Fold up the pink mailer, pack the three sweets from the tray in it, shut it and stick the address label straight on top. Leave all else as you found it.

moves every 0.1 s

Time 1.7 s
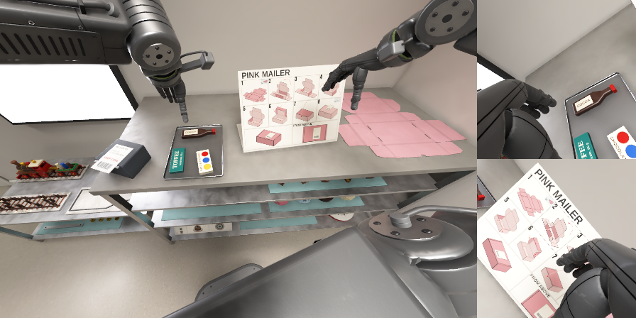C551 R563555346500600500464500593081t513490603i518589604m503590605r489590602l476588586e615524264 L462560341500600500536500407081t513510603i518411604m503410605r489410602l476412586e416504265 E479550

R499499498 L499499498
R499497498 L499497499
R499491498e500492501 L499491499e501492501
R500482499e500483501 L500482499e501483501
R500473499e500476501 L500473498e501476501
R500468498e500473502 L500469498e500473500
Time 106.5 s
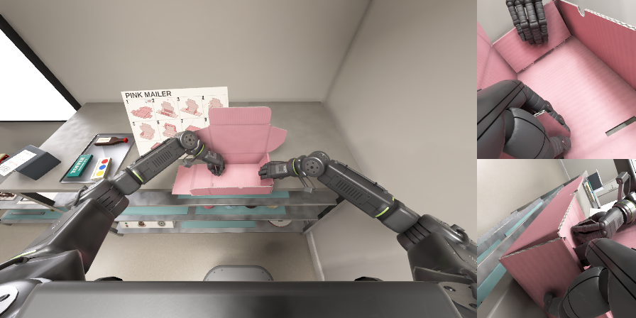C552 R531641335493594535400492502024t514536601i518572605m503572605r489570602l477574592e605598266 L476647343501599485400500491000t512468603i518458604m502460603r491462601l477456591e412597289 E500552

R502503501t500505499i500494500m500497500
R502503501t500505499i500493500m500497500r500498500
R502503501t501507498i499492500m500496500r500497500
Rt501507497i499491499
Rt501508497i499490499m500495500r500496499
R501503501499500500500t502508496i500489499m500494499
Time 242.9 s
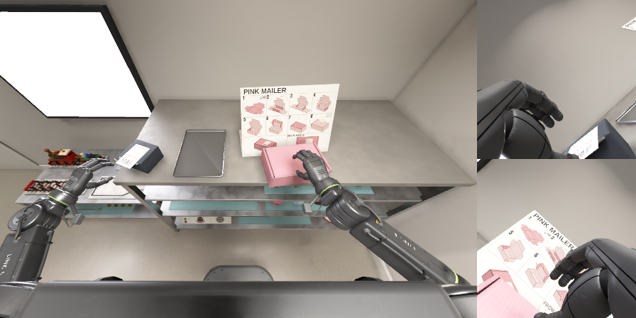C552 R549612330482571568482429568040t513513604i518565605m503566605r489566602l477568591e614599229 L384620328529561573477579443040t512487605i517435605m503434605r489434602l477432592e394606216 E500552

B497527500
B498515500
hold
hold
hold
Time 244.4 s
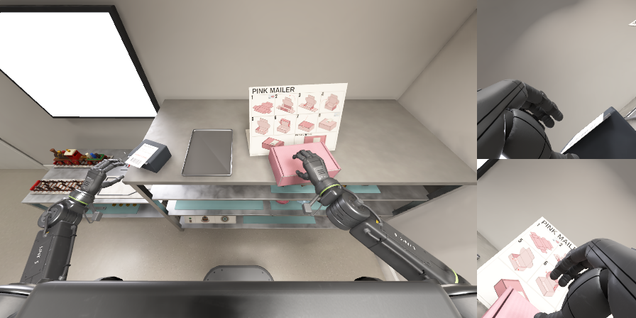C552 R549612330482571568482429569040t513513604i518565605m503566605r489566602l477568591e612599228 L388628334531553579480585451040t512487605i517435605m503434605r489434602l477432592e401615225 E500552

L512511520
L509502518
L507499516
L507499516
L507500516
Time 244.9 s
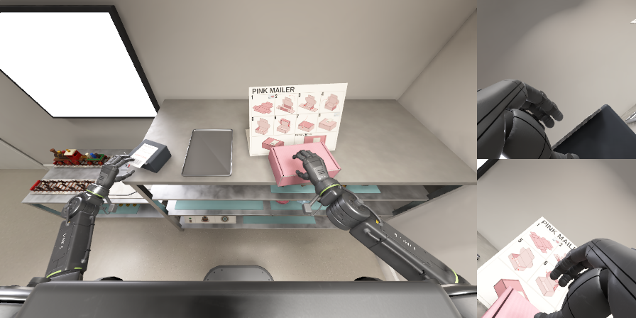C552 R549612330482571568482429569040t513513604i518565605m503566605r489566602l477568591e612599229 L392631343532550581482587454040t512487605i517435605m503434605r489434602l477432592e403617233 E500552

L505499511
hold
hold
Lt500496500i500503500m500503500r500503500l500502500
Lt500494500i500505500m500505500r500505500l500504500
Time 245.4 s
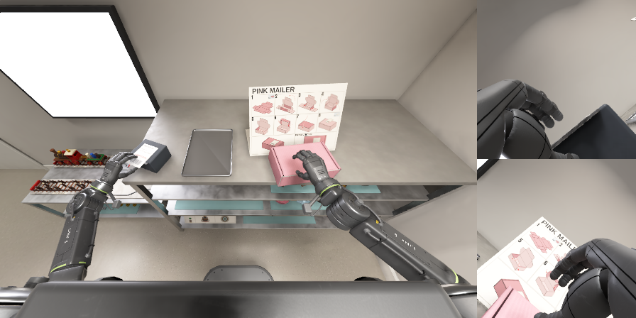C552 R549612329482571568482429568040t513513604i518565605m503566605r489566602l477568591e612599228 L393631346532550581482587453039t513486605i517435605m503435605r489434602l477432592e404618235 E500552

Lt500494500i500505500l500504500
Lt500495500i500506500m500505500r500505500l500504500
Lt500495500i500506500m500505500r500505500l500504500
L500499499t500496500i500506500m500505500r500505500l500504500
Lt500495500i500506500m500505500r500505500l500505500
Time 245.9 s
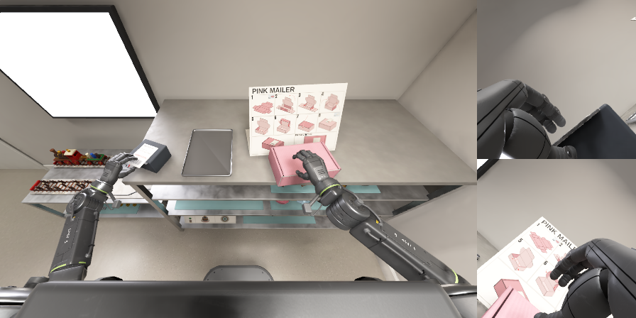C552 R549612330482571568482429569040t513513604i518565605m503566605r489566602l477568591e612599228 L393631346532550581482587453023t513478605i517444606m503443605r489442602l477439592e404617235 E500552

Lt500495500i500506500m500505500r500505500l500505500
Lt500495500i500506500m500505500r500505500l500505500
Lt500495500i500506500m500505500r500505500l500506500
Lt500495500i500506500m500505500r500505500l500506500
Lt500495500i500506500m500505500r500505500l500506500
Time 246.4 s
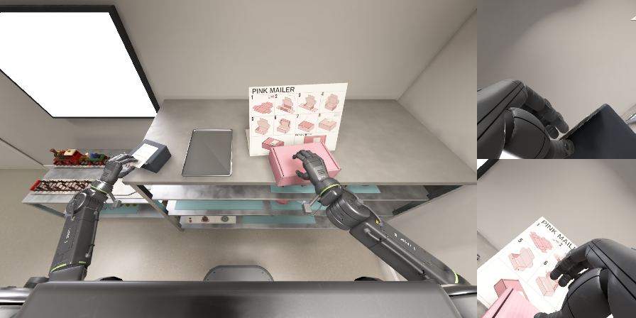C552 R549612330482571568482429569040t513513604i518565605m503566605r489566602l477568591e612599228 L393631346532550581482587453007t513471605i517453606m503450605r489450602l477447592e404617235 E500552

Lt500495500i500506500m500505500r500505500l500506500
Lt500494500i500502499m500505500r500505500l500506500
Li500502499r500505500l500506500
Lt500493498i500507498m501501499r500507500l501507500
Lt501490496i499510497m501503498r500502499
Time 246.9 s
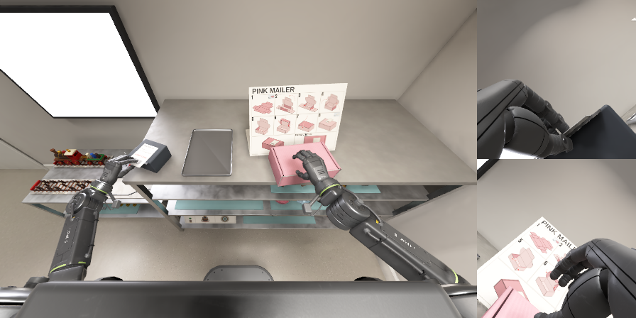C552 R549612330482571568482429568040t513513604i518565605m503566605r489566602l477568591e612599229 L393630346532550581482587454002t512468606i518454606m503454606r489456603l476457592e403617236 E500552

Lt502487494i499512496m501504497r501504498
Li499510496r501504498
Lt501490496r501503499
hold
Lm500502499
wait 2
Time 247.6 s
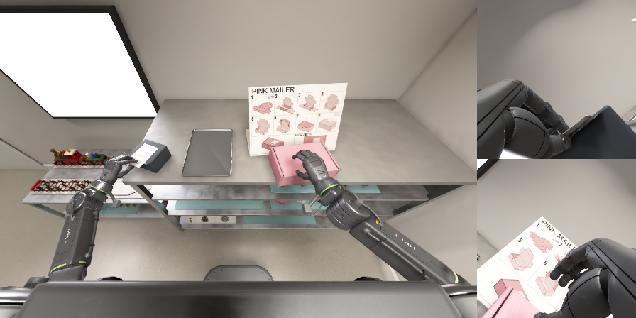C552 R549612330481571568482429568040t513513604i518565605m503566605r489566602l477568591e612599229 L393630346532550581482587454000t513466604i518456606m504455605r490457602l477460592e403618236 E500552

L501496501501500499500
L502491503502500499500
L503484505503500499500
L504479508503500499500
L504475509504500498500
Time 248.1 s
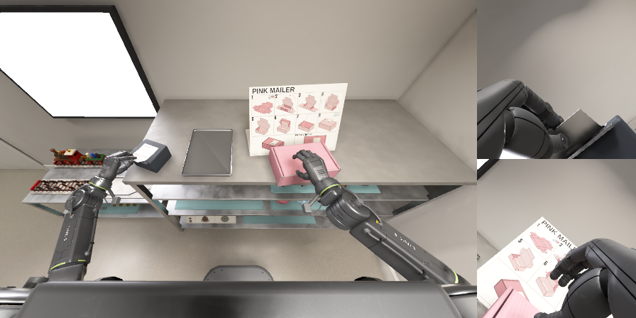C552 R549612330482571568482429568040t513513604i518565605m503566605r489566602l477568591e612599229 L393626347532547582483588456000t513466604i518457605m504456604r490458602l477459592e403617236 E500552

L504473510e499499506
L504466509503500499500
L507459508
L518457503t502491497i499507498m500503499
L531460498500498500500
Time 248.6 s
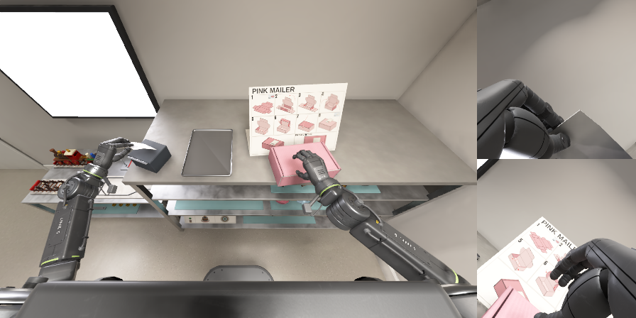C552 R549612329482571568482429568040t513513604i518565605m503566605r489566602l477568591e612599228 L397610351533544584484590459000t513465604i517457606m504455605r490459602l477460592e400615237 E500552

L546470492499497500500
L557479487498497500500
L563487483497497501500
L565489482497496501500
L566490482497496501500
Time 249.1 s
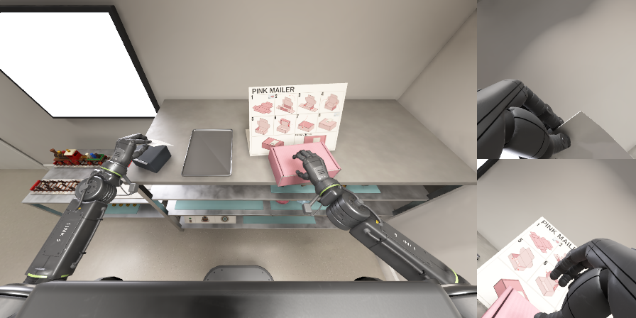C552 R549612330481571568482429568040t513513604i518565605m503566605r489566602l477568591e612599228 L421603346527548583485588454000t512466604i517457606m504455605r490459602l477460592e394610227 E500552

L566490482496497501500
L566491481496497501500t502491497m500503498
L561493481496497501500e477474528
L542496486497497501500e489486522
Le495493513
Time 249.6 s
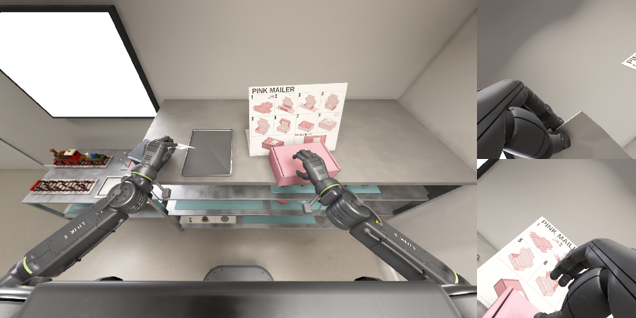C552 R549612330482571568482429569040t513513604i518565605m503566605r489566602l477568591e612599228 L445600340522552582486585450000t512466604i517457606m504456604r490459602l477460592e383598234 E500552

L507499496
hold
hold
hold
B500497500
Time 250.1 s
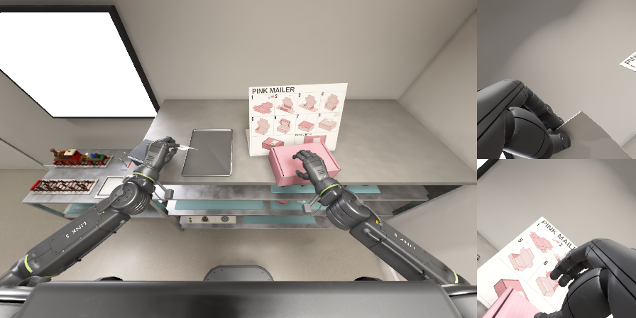C552 R549612330482571568482429569040t513513604i518565605m503566605r489566602l477568591e612599228 L446600339522553582486585449000t512466604i517457606m504456604r490459602l477460592e383598235 E500552

B502488500
B504476500
B505463500
Lt502492497m500504498 B507453500
B508445500
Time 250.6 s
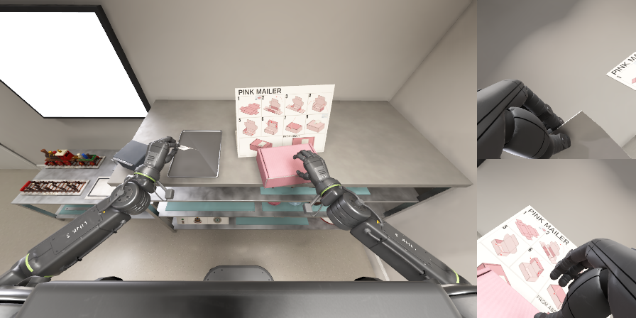C552 R549612330482571568482429568040t513513604i518565605m503566605r489566602l477568591e610599228 L447600339522553582486585449000t512466604i517457606m503456604r490459602l477460592e380598236 E500552

B508441500
B509439501
B509441501
B508445500
B507451500
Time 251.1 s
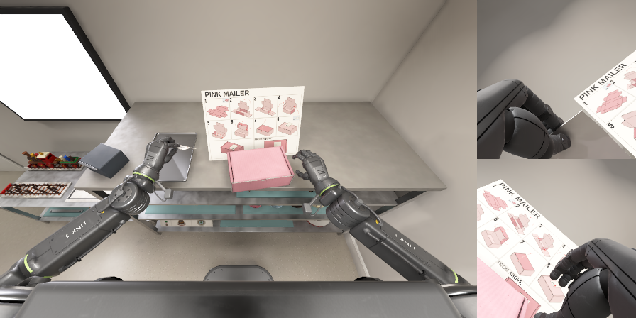C553 R548612329481571568482429569040t513513604i518565605m503566605r489566602l477568591e609599228 L446600339522553582486585449000t513466604i517458606m503456604r490459602l477460592e379597235 E500552

B506460500
B504472500
B502485500
hold
hold
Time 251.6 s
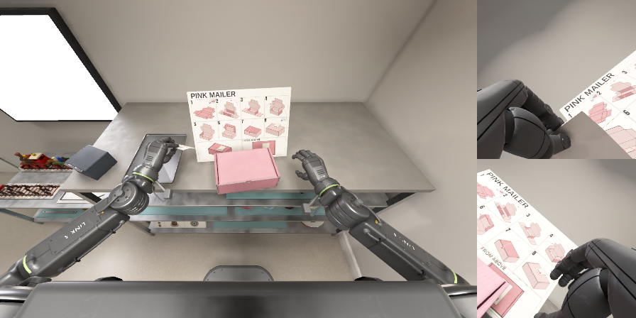C552 R548612329481571568482429568040t513513604i518565605m503566605r489566602l477568591e611599229 L445600339522553582486585449000t513466604i517458606m503456604r490459602l477460592e382597235 E500552

hold
hold
hold
hold
hold
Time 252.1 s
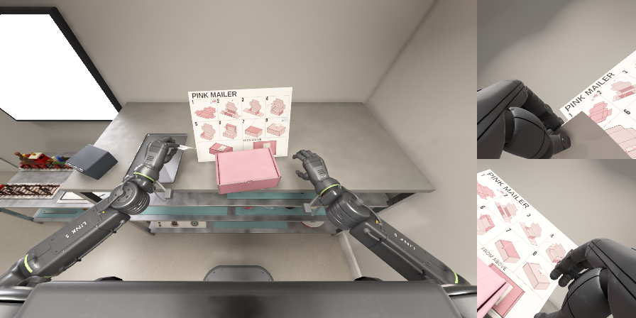C552 R549612330481571568482429569040t513513604i518565605m503566605r489566602l477568591e612599228 L446600339522553582486585449000t513466604i517458606m503456604r490459602l477460592e382598235 E500552

hold
R496500509496498494500t500502500i500498500m500498500r500498500l500497500 L520501499501496501500
R493502520492496489500t500508500i500492500m500492500r500492500l500491500 L543502500503493502500
R493503528489495484500t500512500i500488500m500488500r500488500l500487500 L560503501504490502500
R494504530488494483500t500511500i500489500m500488500r500488500l500492500 L567504501504490503500e562553527
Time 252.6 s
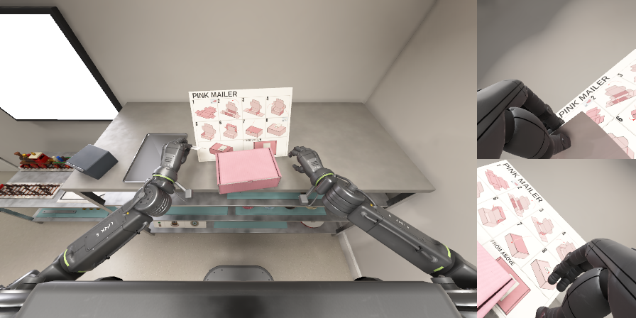C552 R547613336488578561471438573022t513522604i518556605m503557605r489557602l476557592e615596239 L459601340514550585489586451000t513466604i517458606m503456604r490459602l477460592e391607240 E500552

R494502529488493482500t500504499i500498499m500499499r500494500l500496500 L568503500503490503500
R493501527489491483500t501516495i500492497m500496498r500497500l500498500 L567502499503490503500
R493500524490488484500t500502500i500498500m500498500 L567502499504490502500
R495499521491486485500t501506499i500496500m500497500 L567502499504490502500e579527515
R497498518492484487500t502515493i499491497m500494498 L567503499504490503500e577518514
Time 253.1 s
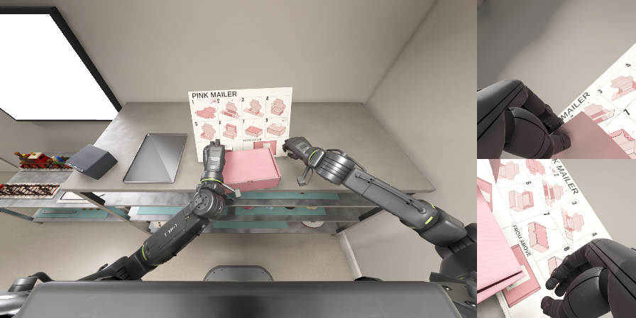C553 R544615346500588548447460575007t513531603i518550604m503552604r489553602l476554592e614589258 L486602340498546589493588454000t513466604i517458606m503456604r490459602l477460592e423625248 E500552

R499497515493482489500t500498501i500501501m500500501 L566503500504490503500e573511514
R501496513494481491500t500507498i500497499m500498500 L560504500503491502500
R502496510495480492500t499489504i501505502m500502502 L552505499503493502500
R502495508496479493500i500503501 L537509499
R502494507496479494500 L524512500
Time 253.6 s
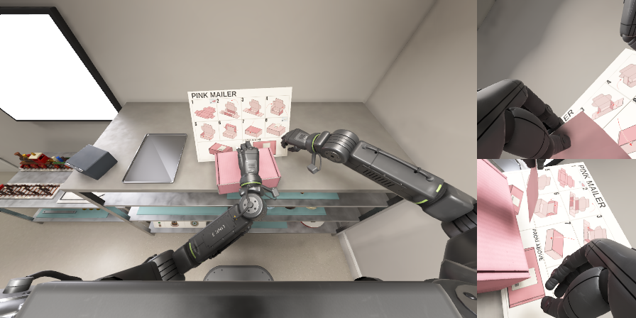C553 R545614351500591540424474559009t513529604i518551605m503551605r489553602l476554592e614580267 L508605340487542590495590457000t513466604i517458606m503456604r490459602l477460592e448628253 E500552

R502494506496479494500m500501500 L515514501
R502495506496479495500 L511515501
R502495506497479495500 L507510500
R502495506497479495500
R501495504498485496500
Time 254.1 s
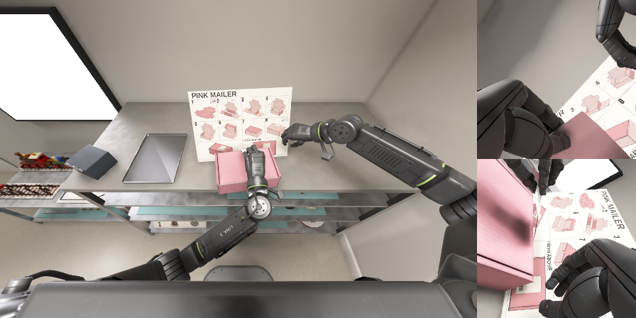C553 R546612354496594535408483535012t513527604i517551605m503552605r489553602l476554592e613575272 L512609341487542590495590457000t513466604i517458606m503456604r490459602l477460592e452627253 E500552

L499500499
R499498499
R499499498500499500500
hold
hold
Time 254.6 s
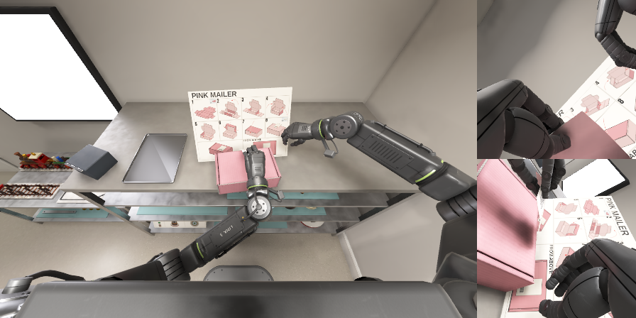C553 R547612355495594534406484530012t513527604i517551605m503552605r489553602l476554592e613575273 L512610341487542590495590457000t513466604i517458606m503456604r490459602l477460592e452627253 E500552

hold
hold
hold
R497499499 L498499499
hold
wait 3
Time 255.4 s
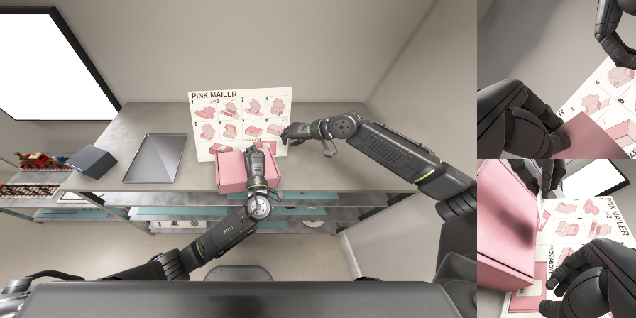C553 R546612355495594534406484530012t513527604i517551605m503552605r489553602l476554592e612575274 L512609341487542590495590457000t513466604i517458606m503456604r490459602l477460592e452627253 E500552

L498502497501499496500
L498505495501499493500
L498507494501498491500
L499507494501498491500
L499505495501499493500
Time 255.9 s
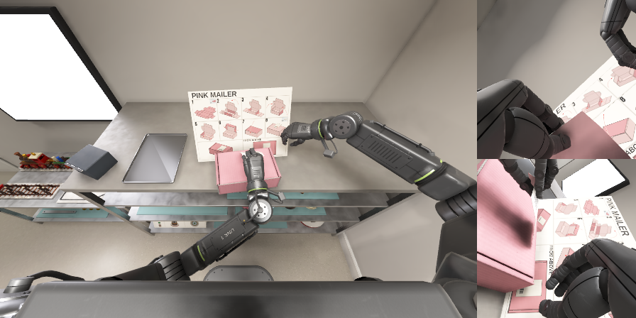C553 R546612355495594534406484530012t513527604i517551605m503552605r489553602l476554592e612575274 L512612340489542590504591458000t513466604i517458606m503456604r490459602l477460592e452628252 E500552

L499502497
Lt501492497i500506498m501504497
hold
hold
R478505497497495498500 L499503499500499498500
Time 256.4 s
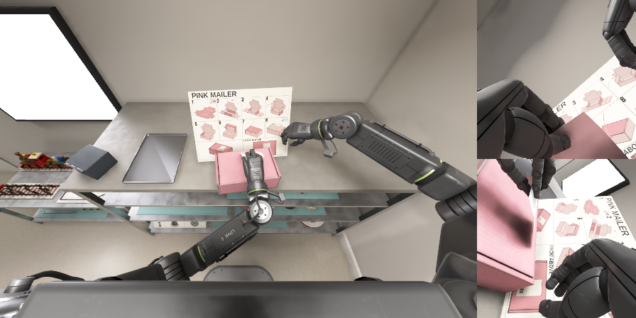C553 R546612355495594534406484530012t513527604i517551605m503552605r489553602l476554592e612575274 L512612339490542590506591458000t513466604i518458606m504457603r490459602l477460592e452628251 E500552

R457511495495490496500e478506527 L500507498500498497500
R440515493493486494500 L500510496496499498500
R436516493492484493500 L500511493491500499500e500500497
R438514493492484494500 L500512491488501500500e499501496
R442512493492484495500 L501512490487502501500
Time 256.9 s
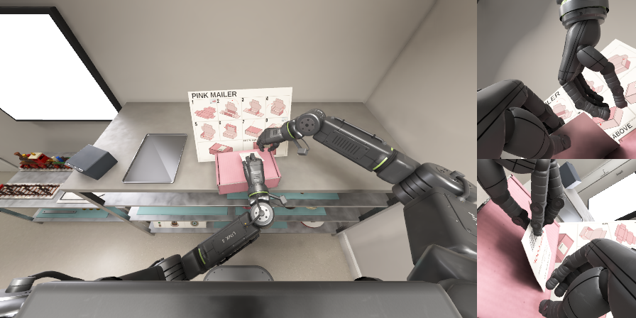C553 R523619352497597522401494512012t513527604i517551605m503552605r489553602l476554592e600578287 L512617337490551586509586450000t513466604i518458606m504457603r490459602l477460592e453628250 E500552

R448509493493485496500 L501512491487502501500
R453506494494485496500 L501513492488502501500e499501497
R466506495495488497500 L500513493490501501500e498500499
R479508497497491498500 L500513494492501501500
R495510499498495499500 L499509496495501501500
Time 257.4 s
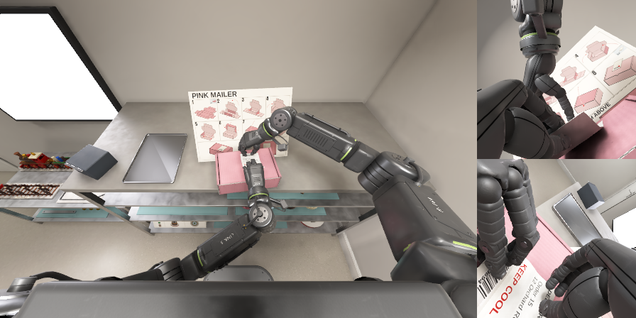C553 R508622350498599514400499495012t513527604i517551605m503552605r489553602l476554592e586580297 L513623334491562578506578438000t513466604i518458606m504457603r490459602l477460592e453628248 E500552

R506512500
R510513500
R508513500
R504513500
R501511500 L499499499
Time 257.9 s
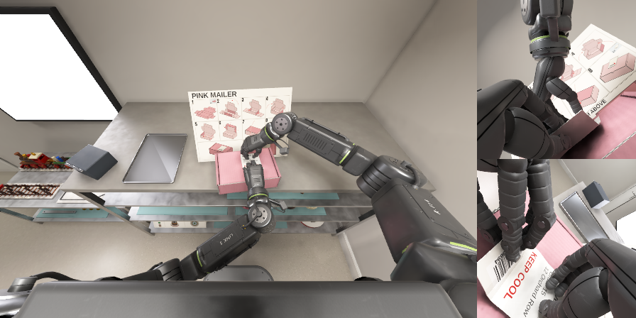C553 R510627351498599514400499493012t513527604i517551605m503552605r489553602l476554592e585583296 L513624334491564576505577436000t513466604i518458606m504457603r490459602l477460592e453628248 E500552

R500508499
R500506499
hold
hold
Rt500501500i501501501
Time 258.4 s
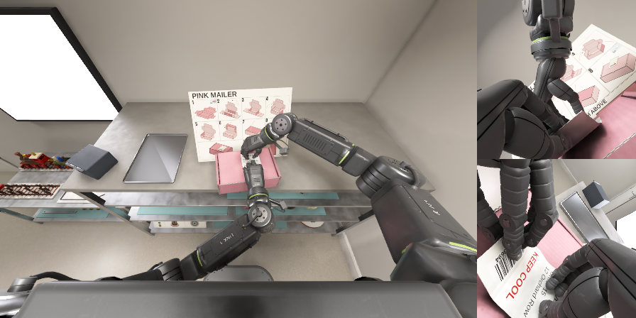C552 R511628351498599514400499493012t513527604i517551605m503552605r489553602l476554592e585583296 L513624334491564576505577436000t513466604i518458606m504457603r490459602l477460592e453628248 E500552

hold
Ri501502501 L500500500
hold
hold
Lt501493498i499504498m500502499
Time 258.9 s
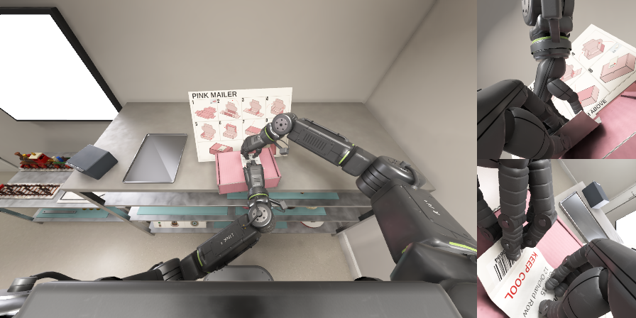C552 R511628351497599514400498493012t513527604i518550605m503552605r489553602l476554592e585583296 L513624334491564576505577436000t513466604i518458606m504457603r490459602l477460592e453628248 E500552

Lt500498500i500501500m500501500
Ri501503501 Lt500501500i500499500m500499500r500499500l500499500
Lt500501500i500498501m500498500r500498500l500498500
Lt500502500i500497501m500497500r500497500l500497500
Ri500504501 Li500496500m500497500r500497500l500497500
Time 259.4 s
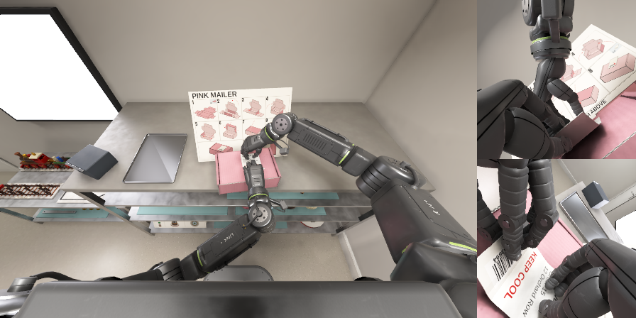C552 R510628351497599514400498493012t513527604i518551605m503552605r489553602l476554592e585583296 L513624334491564576505577436001t512469604i517457606m504455603r490457601l478458592e453628248 E500552

Lt500506500i500490502m500494501r500493500l500494500
Lt501508500i500489500m500493502r500490501l500488500
Rt500501501 Lt501509499i500493499m499494502l499488500
Lt501507499i500495498l500493500
Lr500498500l500497500
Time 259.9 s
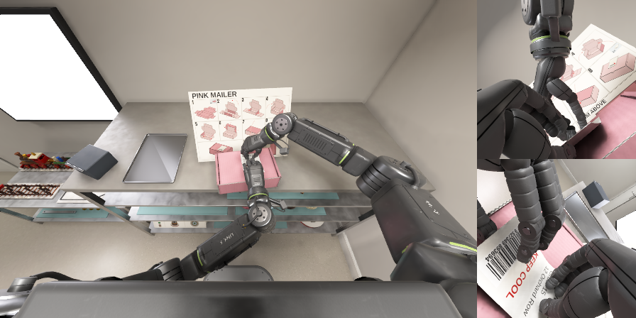C552 R511628351498599514400499493011t513528605i518552605m503552605r489553602l476554592e585583296 L513624335491564576505577436018t513478604i517448605m503448605r490447602l477445592e453628248 E500552

Lt500503500m500499500
Rt500499500
L499499494500504500500
L499499490500508500500t500500501
Rt500498500 L498500487500511500500t500496500
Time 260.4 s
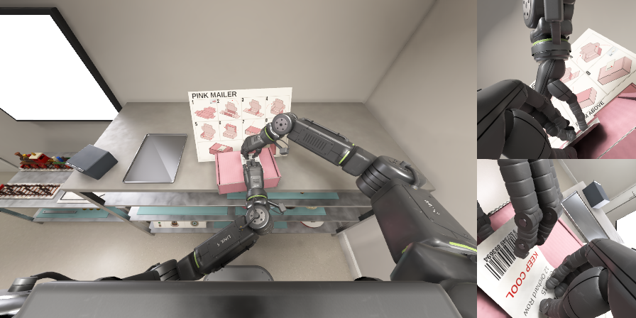C552 R511628351498599514400499493011t513528605i517552605m503552605r489553602l476554592e585583296 L513624333495564577502577436021t513480604i517446605m504447605r490446602l477444592e451629248 E500552

L497499485500513500500t500495500
L496499483500514500500t500496500
L495498481500515500500
Ri501504501 L494498480500516500500
L494498481500516500500
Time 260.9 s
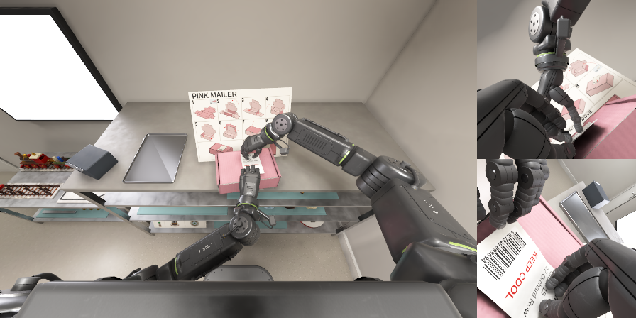C552 R511628351498599514400499493012t513527604i518551605m503552605r489553602l476554592e585583296 L512623325511564576488577437017t513475604i517446605m504447605r490446602l477444592e439629245 E500552

L496498486500512500500
Rt500498500
hold
hold
hold
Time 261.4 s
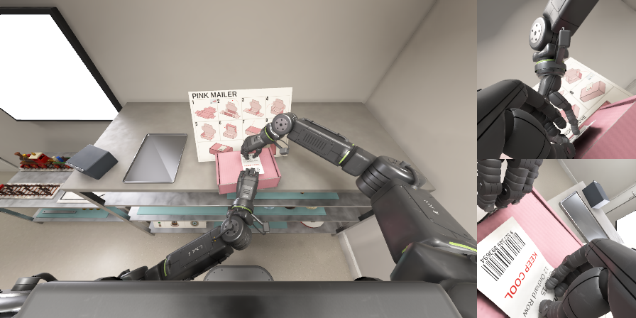C552 R511628351498599514400499493012t513527604i518551605m503552605r489553602l476554592e585583296 L512623322518564575483577438016t513475604i517446605m504447605r490446602l477444592e432628244 E500552

R500500499500499499500 L487492500t500503500i500497500m500496500r500496500l499496500
R500494497 L474484500t500509500i500491500m500490500r500491500l500491500e477495503
R500490490i500505501 L462479500t500514500i500486500m500486500r500487500l500489500
R499488482t500501500i500503501 L456478499t500514500i500486500m500486500r500489500l500487500
R500492478i500498500 L451481498r500491500
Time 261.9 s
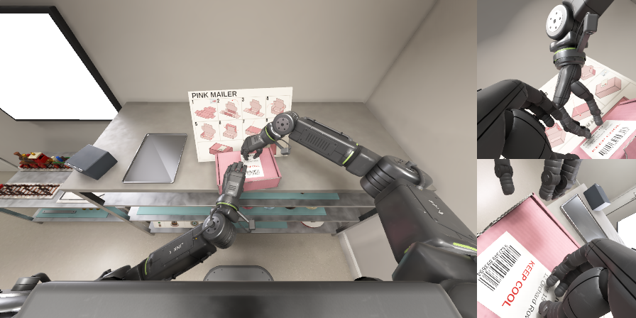C553 R511625347498599514400499492015t513526604i518556606m503552605r489553602l476554592e587582295 L499616322518564575483577438045t513489604i517432605m504432605r490433602l477430592e423626243 E500552

R502499479i500496499 L447485499m500496500e449479495
R502505483 L445489499i500499500e446474493
R502508487 L443490500e444469492
R501509491 L443491500e445464489
R501508495 L443491499e446459487
